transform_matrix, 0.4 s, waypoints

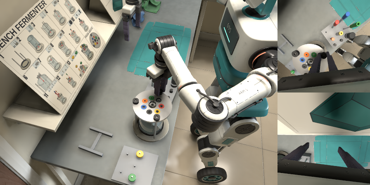R 550 -240 232, 0 0 -100, -39 -92 0, 128. L 416 142 194, 0 0 -100, -77 -64 1, 24. Base. Camera 501 791 973, 1 -63 -77, -100 -2 0
right matrix: 0.921 -0.390 0.002 0.550 -0.390 -0.921 0.003 -0.240 0.000 -0.004 -1.000 0.232; gripper: 0.128
left matrix: 0.639 -0.770 -0.004 0.416 -0.770 -0.639 -0.005 0.142 0.001 0.006 -1.000 0.194; gripper: 0.024
base: 0.000 0.000 0.000

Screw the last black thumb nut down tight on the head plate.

right matrix: 0.921 -0.390 0.001 0.550 -0.390 -0.921 0.003 -0.240 0.000 -0.003 -1.000 0.232
left matrix: 0.626 -0.780 -0.004 0.416 -0.780 -0.626 -0.004 0.143 0.001 0.006 -1.000 0.194; gripper: 0.036
base: 0.000 0.000 -0.001
